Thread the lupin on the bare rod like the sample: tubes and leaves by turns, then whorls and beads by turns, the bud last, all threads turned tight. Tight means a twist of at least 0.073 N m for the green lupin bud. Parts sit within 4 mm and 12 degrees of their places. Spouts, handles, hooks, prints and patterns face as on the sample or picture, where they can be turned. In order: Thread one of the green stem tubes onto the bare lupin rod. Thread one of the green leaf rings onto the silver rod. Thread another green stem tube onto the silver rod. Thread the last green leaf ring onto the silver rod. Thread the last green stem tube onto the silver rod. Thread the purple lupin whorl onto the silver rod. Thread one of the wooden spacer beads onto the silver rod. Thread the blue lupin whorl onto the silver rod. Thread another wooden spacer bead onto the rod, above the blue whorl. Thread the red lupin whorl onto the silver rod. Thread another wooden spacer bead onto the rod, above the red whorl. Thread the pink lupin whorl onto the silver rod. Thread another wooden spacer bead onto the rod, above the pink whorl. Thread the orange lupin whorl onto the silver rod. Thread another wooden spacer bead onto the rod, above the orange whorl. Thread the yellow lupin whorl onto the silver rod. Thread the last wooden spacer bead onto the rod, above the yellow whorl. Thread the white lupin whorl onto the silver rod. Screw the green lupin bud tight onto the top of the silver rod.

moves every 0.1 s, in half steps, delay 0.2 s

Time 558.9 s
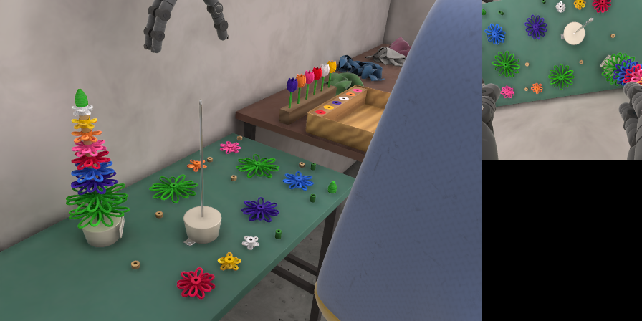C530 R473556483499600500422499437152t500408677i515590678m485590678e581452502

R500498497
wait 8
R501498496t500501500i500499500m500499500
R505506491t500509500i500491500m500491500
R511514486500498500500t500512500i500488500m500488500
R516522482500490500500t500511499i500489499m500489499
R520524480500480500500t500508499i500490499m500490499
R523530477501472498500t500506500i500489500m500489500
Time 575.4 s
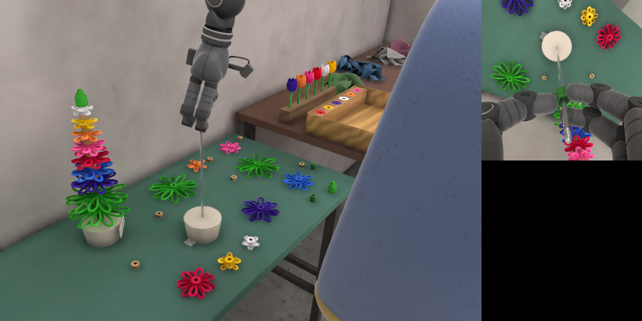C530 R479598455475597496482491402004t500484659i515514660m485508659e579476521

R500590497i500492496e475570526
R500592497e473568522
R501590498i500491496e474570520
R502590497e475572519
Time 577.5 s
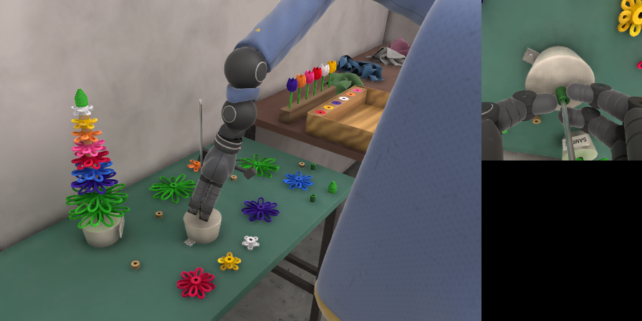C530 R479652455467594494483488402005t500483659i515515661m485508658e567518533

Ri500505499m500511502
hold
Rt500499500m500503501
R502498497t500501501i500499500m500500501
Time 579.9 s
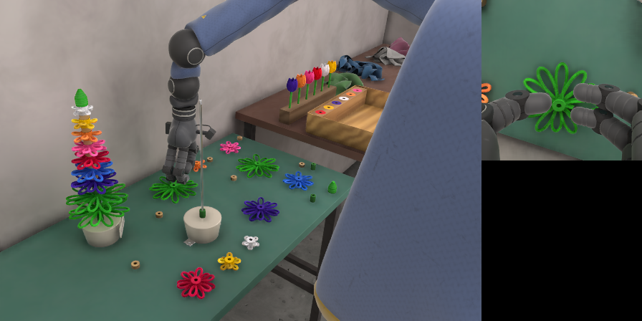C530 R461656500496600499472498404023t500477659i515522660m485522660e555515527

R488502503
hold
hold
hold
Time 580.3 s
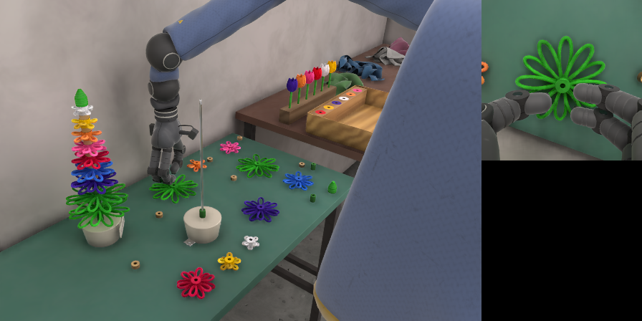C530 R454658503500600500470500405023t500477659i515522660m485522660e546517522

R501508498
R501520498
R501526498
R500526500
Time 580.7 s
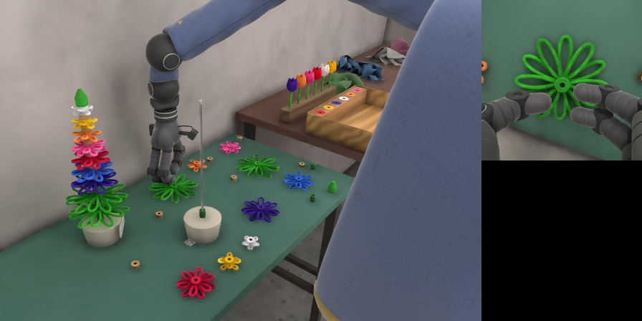C530 R454658503500600500470500404023t500477659i515522660m485522660e546518522

R501522498
R501514498
R500504497
hold
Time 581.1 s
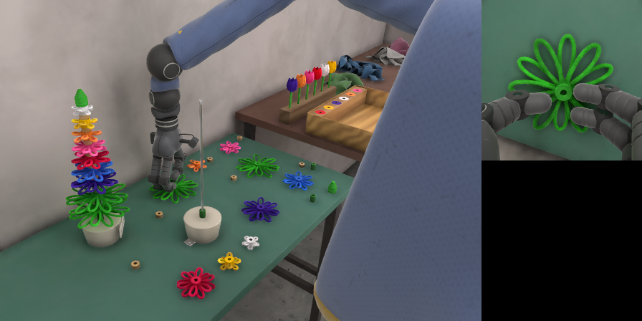C530 R454665503500600500470500405023t500477659i515522660m485522660e545522522

Rm500501500
hold
Rt500503500i500495500m500496500
Rt500504500
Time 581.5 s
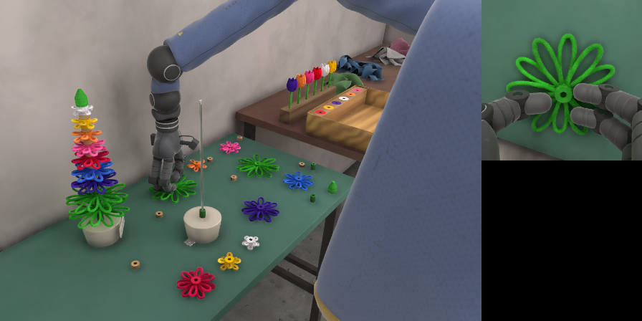C530 R454665503500600500470500405022t500477659i515522660m485522660e545523522

Rt500504500i500495500m500496501
Rt500504500i500495500m500496501
Rt500498500i500495500m500495500
Ri500499500m500495500
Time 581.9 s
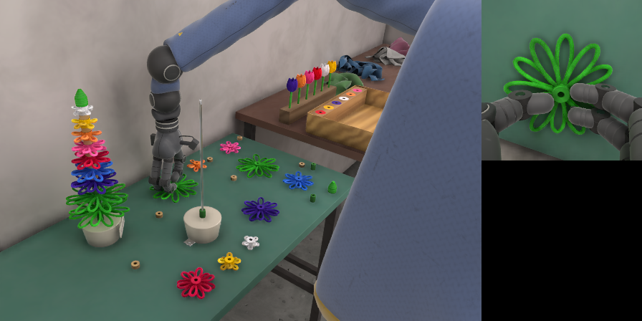C530 R454665503500600500470500405016t500480659i515518660m485518660e545523522

Rm500495500
Ri500501500m500495500
R501500498m500495500
Rm500495500
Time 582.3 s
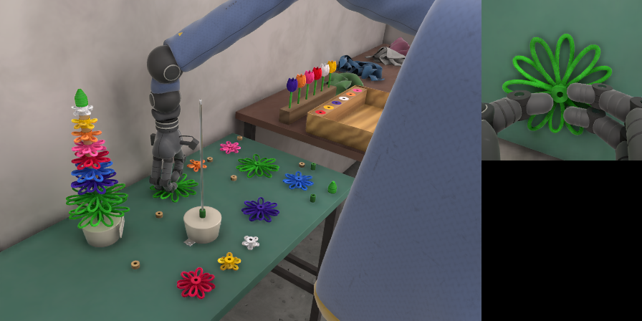C530 R454665503500600500470500405013t500478658i515515660m485513660e545523522

Rt500503500i500499500m500500499
Rt500506498i500497499m500500499
Rt500507497i500495498m500499498
Rt500506498m500498499
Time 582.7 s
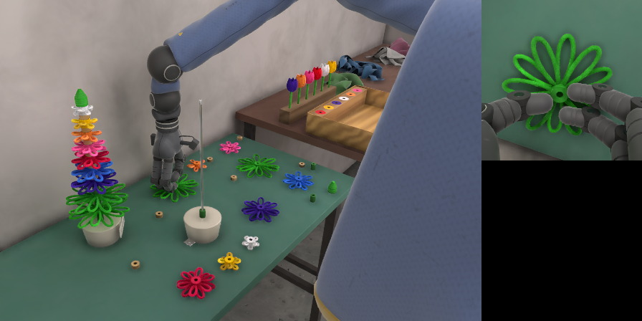C530 R454665503500600500470500405010t500479658i515515660m485508659e545523522

Ri500494498
Rt500506498i500493498
hold
R500498497
R500490497
R500474497
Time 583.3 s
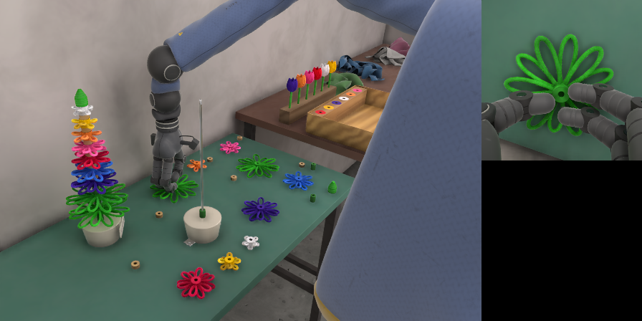C530 R454665503500600500470500405008t500481659i515516660m485506658e545523522

R500448497t500506497i500491496m500498500e505468496
R500426497e509454495
R500408497e516444495
R502398494e518442493
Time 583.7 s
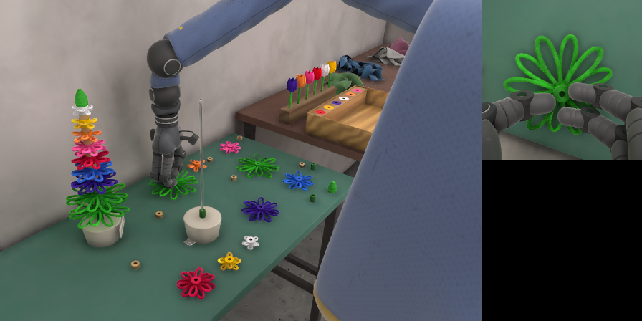C530 R454660503500600500470500405007t500481659i515517661m485506658e546519522

R500392493500502500500e517440491
R502394491501506498500e517444491
R500394490498510499500e516448489
R501396488498514499500e517446488
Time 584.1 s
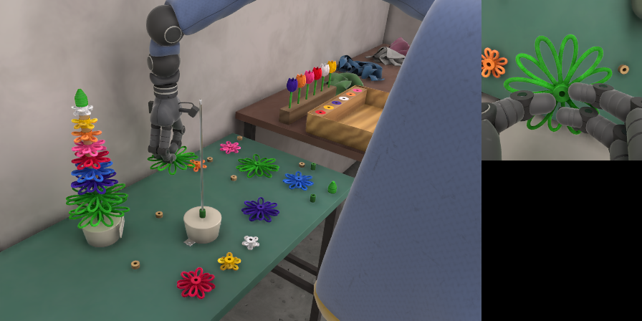C530 R454639502499600500470500405007t500481659i515517661m485505658e551505521

R505396484498516499500e517448485
R506394479501516498500
R507396475501514498500
R510398470500514497500
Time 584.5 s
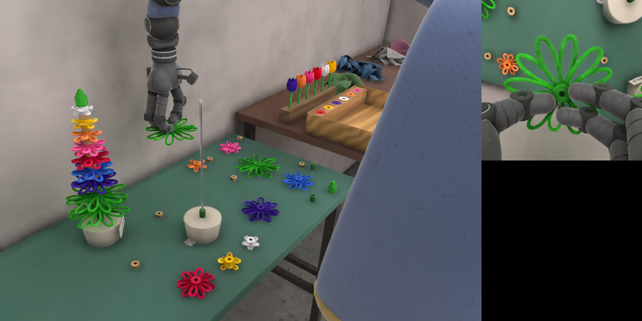C530 R455616500499600500461500408007t500481659i515517661m485505658e557491519

R515404461498516499500e519450482
R517408452500516500500e519432469
R522416441500514500500e519426462
R528424431500514497500e522442469
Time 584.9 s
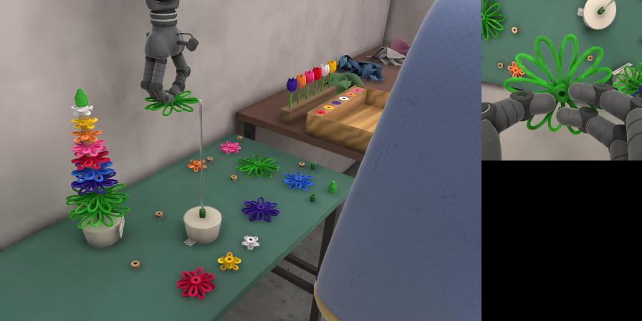C530 R458594494500600500450500413007t500481659i515517661m485505658e562480515

R535432426500514497500e522462481
R539440424498514499500t500505498i500490495e524470488
R547452420498512499500e527470491
R551464418498508499500e530454475
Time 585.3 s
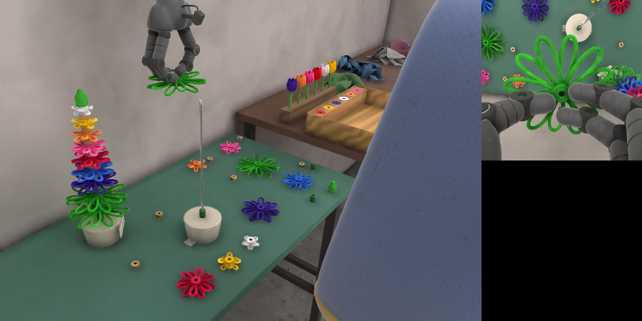C530 R464577480500600501441501419007t500481659i515517661m485505658e567466508

R547482423498504499500e523460477
R541500431e513486493
R528508451
R515506471
